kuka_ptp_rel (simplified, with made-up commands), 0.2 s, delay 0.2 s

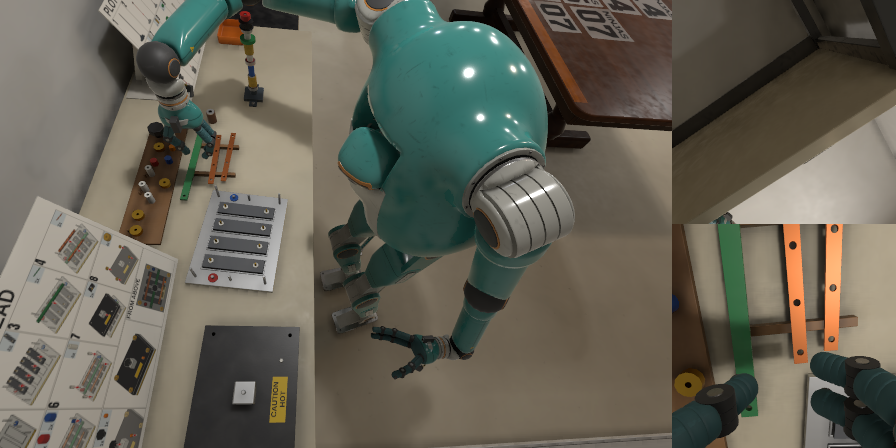R joints 75 62 -65 100 -94 86 70, 469 -231 875, -5 2 -100, -96 29 5, 30, tips 0 -24 146, 12 23 147, -12 23 146. L joints -11 5 36 24 -42 104 -107, 102 323 610, 97 -19 14, 7 81 58, 126, tips 0 75 145, 12 -74 147, -12 -74 147. Torso joints 470. Base. Camera 381 390 1544, -24 -44 -86, -95 29 12

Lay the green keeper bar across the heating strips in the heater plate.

R: PTP_REL {A1 -1.36, A2 -1.12, A3 -0.84, A4 -3.63, A5 -0.92, A6 -1.33, A7 -2.84}
R: GRIP(29.7)
